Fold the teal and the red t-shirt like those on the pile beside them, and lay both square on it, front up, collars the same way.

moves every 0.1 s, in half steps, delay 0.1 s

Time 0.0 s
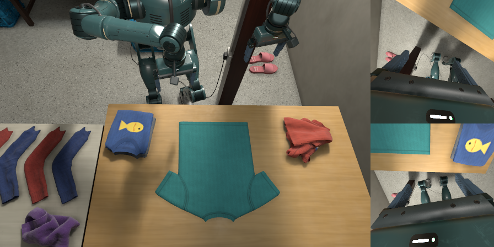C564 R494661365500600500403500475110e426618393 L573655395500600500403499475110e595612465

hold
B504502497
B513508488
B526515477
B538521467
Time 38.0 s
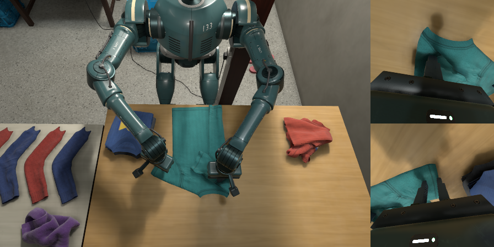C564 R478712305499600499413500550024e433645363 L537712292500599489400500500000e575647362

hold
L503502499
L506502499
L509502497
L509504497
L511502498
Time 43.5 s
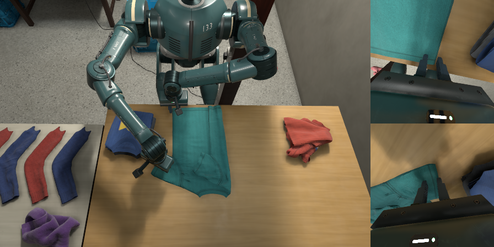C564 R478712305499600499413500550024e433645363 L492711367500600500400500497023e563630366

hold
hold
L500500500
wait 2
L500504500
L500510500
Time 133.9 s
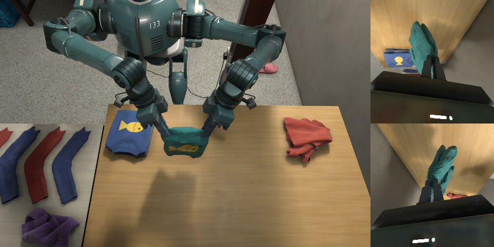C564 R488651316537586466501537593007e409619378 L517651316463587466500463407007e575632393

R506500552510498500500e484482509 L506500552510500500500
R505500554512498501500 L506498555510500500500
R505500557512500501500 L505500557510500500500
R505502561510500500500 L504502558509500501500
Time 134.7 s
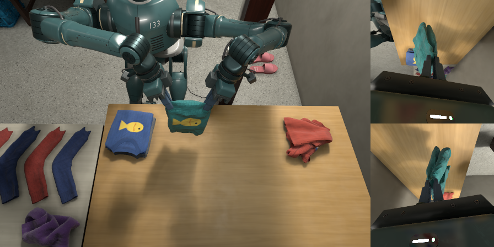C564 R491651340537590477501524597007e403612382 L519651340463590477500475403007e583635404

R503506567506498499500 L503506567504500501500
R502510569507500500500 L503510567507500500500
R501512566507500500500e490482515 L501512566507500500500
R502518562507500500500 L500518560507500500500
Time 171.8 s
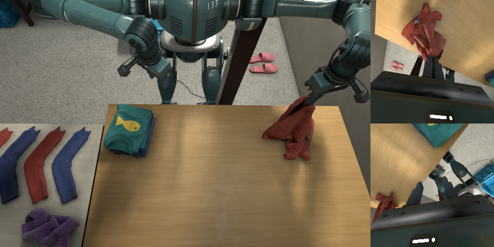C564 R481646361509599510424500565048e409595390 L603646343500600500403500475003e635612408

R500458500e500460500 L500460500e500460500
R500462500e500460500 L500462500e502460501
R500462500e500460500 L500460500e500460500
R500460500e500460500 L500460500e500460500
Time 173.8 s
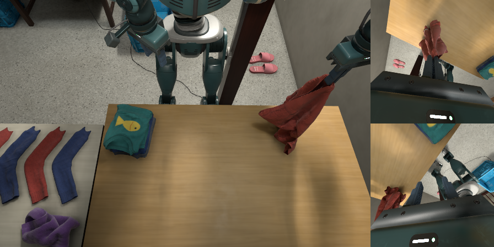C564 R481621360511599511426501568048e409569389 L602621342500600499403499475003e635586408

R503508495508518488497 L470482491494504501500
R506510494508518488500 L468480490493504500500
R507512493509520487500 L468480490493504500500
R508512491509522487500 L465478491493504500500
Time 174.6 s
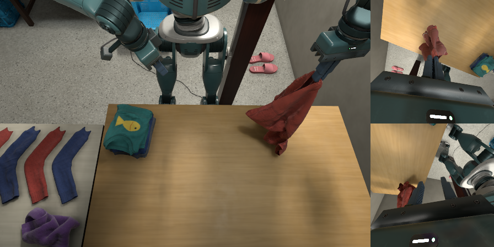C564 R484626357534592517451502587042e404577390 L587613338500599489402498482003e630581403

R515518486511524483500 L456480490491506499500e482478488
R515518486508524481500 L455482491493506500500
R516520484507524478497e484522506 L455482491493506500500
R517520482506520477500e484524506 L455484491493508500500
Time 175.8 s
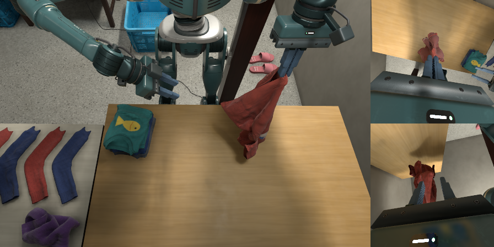C564 R496640345577564505494501600039e397594390 L560603334500597476400499497003e617571393

R517514485502510487500 L473496496
R510510492501508491500 L484498499497502501500
hold
hold
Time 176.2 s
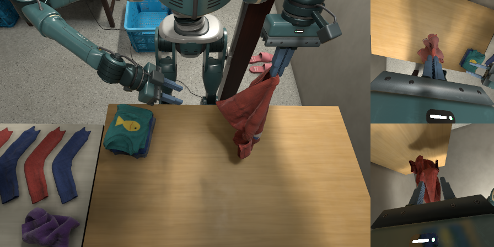C564 R499643343582557500500500600039e397599389 L556602333500596474400499500003e614570391

hold
hold
hold
hold
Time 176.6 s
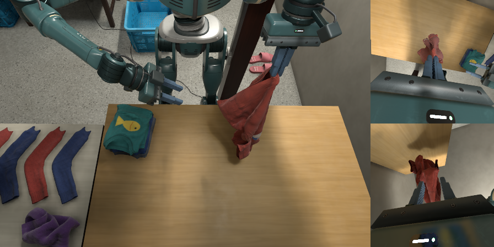C564 R499643343582557500500500600039e396599389 L556602333499596474400499500003e614570391

hold
hold
hold
hold
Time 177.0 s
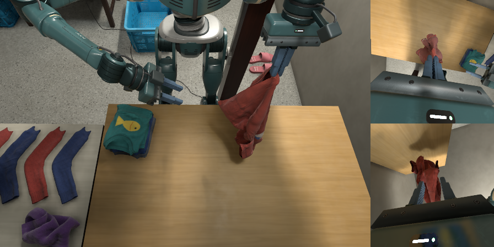C564 R499643343582557500500500600039e396599389 L556602333499596474400499500003e614570391

hold
hold
hold
hold
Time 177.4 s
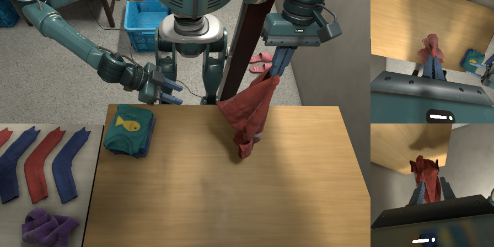C564 R499643343582557500500500600039e396599389 L556602333499596474400499499003e614570391

hold
R506494499499502497500 L500500500502496504500
R510488500499504497500 L500500500502490508500
R513484502499506494500 L500500500502488511500
R515482503499508494500 L502500501501486513500e509500508
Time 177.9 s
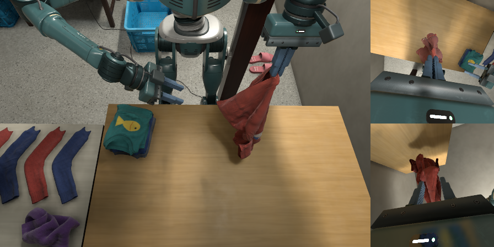C564 R500642343583556498502500600039e397599389 L556602333498597475400496496003e614570391

R516480501500508493500 L500500500501484513500
R516480501498510492497 L499500502503484514500
R519480501498510492500 L499500502502482516500
R519478501498510492497 L500500500502482518500
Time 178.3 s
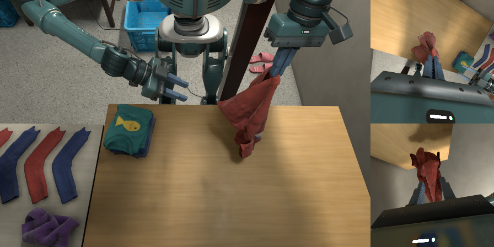C564 R504637343585551491509501600036e396597389 L556602334490596476402486483003e617571393

R521476502498510492500 L502500501502480518500
R521476502498510492500 L500500500503480517500
R521474502498512492500 L500500500503480517500
R521474502498512492500 L500500500502480518500
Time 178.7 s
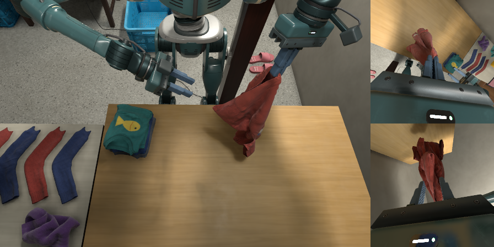C564 R509632343587546484517502599036e397593389 L556602334481595475409474469003e620574395

R521476502498510492497 L500498500502480518500
R521476502498510492500 L500498500502480518500
R519476501498512492500 L500500500502480518500
R519478501498510492500 L500500500502480516500
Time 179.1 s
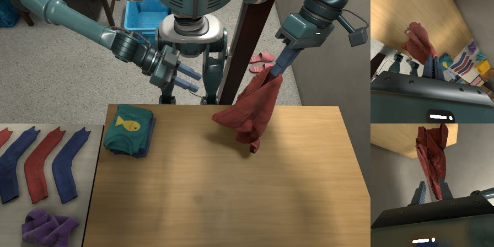C564 R513627344588540476525501597033e399587389 L556602334472592473419463455003e624576397

R517478500498510492500 L500500500502482516500
R516480501500510493500 L498500499502484516500
R516480501499508494497 L501500498503484514500
R514482500499508494500 L503498499501484513500e509502511
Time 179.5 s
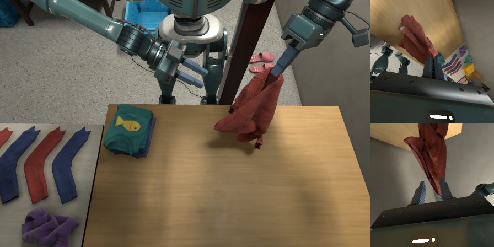C564 R517622344589535469533500595033e404578389 L555602334465589471430455444003e626578399

R512484501499508494500 L500498500502486511500
R509486501498506496500 L500498500500490510500
R506492502499504497500 L500500500500494507500
L500500500501498503500
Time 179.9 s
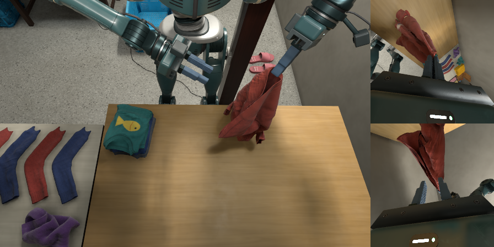C564 R519619344588532465537500593030e407573389 L556602333462587468439451438003e628579401

hold
hold
L500500500
hold
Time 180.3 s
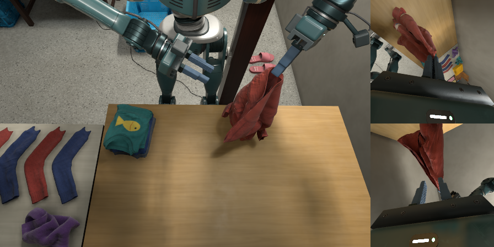C564 R519619344588531464537500593030e407572389 L556602333461586468440450437003e628579401

hold
hold
hold
hold
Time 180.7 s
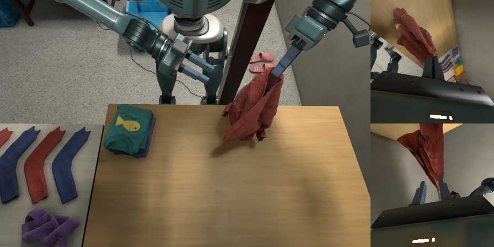C564 R519619344588531464537500593030e407572389 L556602333461586468440450437003e628579401

hold
hold
hold
hold
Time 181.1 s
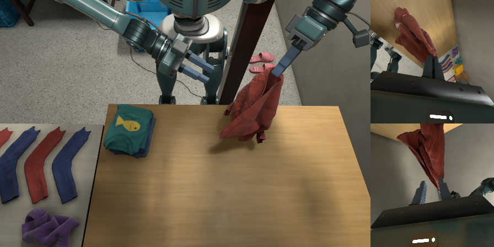C564 R519619344588531464537500593030e407572389 L556602333461586468440450437003e628579401

hold
hold
hold
hold
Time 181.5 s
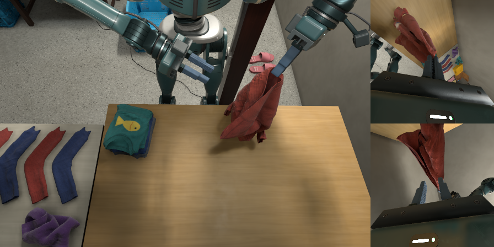C564 R519619344588531464537500593030e407572389 L556602333461586468440450437003e628579401

hold
hold
hold
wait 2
R506498499 L500500500500506500500
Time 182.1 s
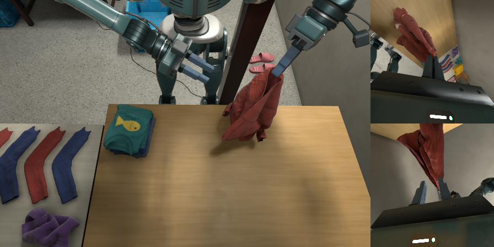C564 R519619344588531464537500593030e407572389 L556602333461586468440450437003e628579401

R511494495500498500497 L500500500500510500500
R513492495 L500500500500514500500
R515492496 L498500499500516500500
R518492495 L498500499500518500500
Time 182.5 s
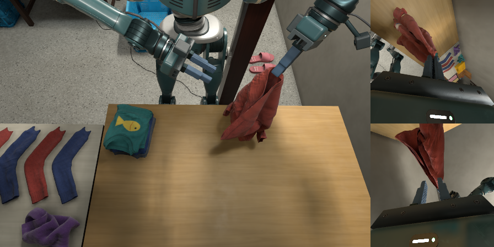C564 R521618343588531465537500593027e409572388 L556602333459586471436450442003e628580400

R518492495 L500500500500518500500
R518490495 L500500500500520500500
R519488493500500500496 L500500500500520500500
R520488492 L500500500500522500500
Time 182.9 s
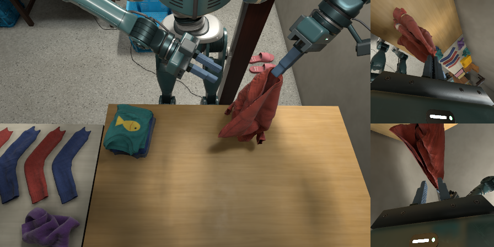C564 R525616342588531465537500593027e413569387 L556602333455586477429450451003e627581398

R521490495500498500496 L500500500500522500500
R522488493 L497500501500522500500
R522488493 L498500499500522500500
R522488493 L500500500500524500500e493498493
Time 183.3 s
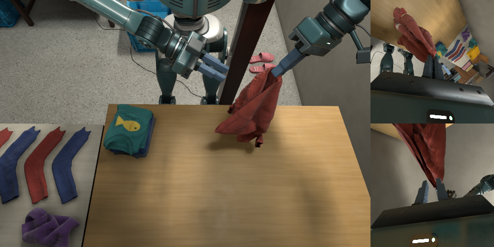C564 R530614341589531466536500593020e417568385 L555602333452587484421450463003e626582396

R522488493498498499497 L502500501500524500500
R522488493 L500500500500524500500
R521490495 L500500500500522500500
R521490495 L500500500500522500500
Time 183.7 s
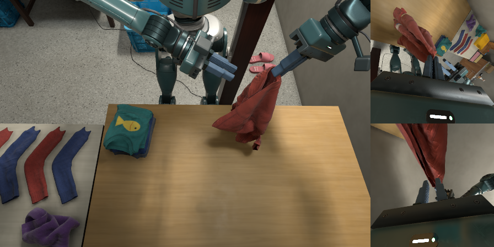C564 R534611339589531467535500594017e420567383 L555602333450586493416450478003e624582394

R521488495500500500497 L502500501500520500500
R519490493 L500500500500520500500
R516490494 L500500500500520500500
R515492496500498500500 L500500500500518500500
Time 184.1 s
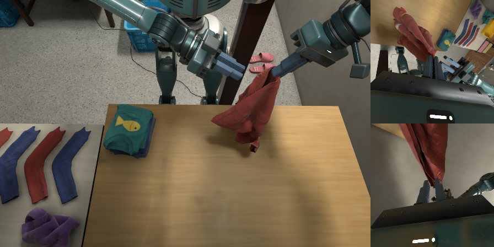C564 R539608338589531467535500594014e426565382 L556602333450586502414450493003e621583390

R515492496 L500500500500516500500
R513494495 L502500501500514500500
R512494496500500500497 L502500501500512500500
R508496498
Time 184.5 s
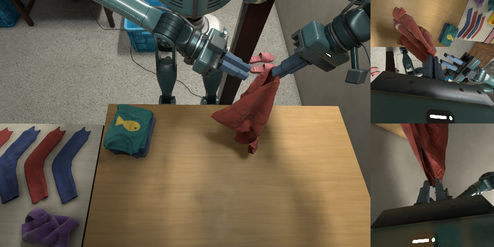C564 R542607337589531467534500594014e428565381 L556602333450586507414450503003e619583389

hold
hold
hold
hold
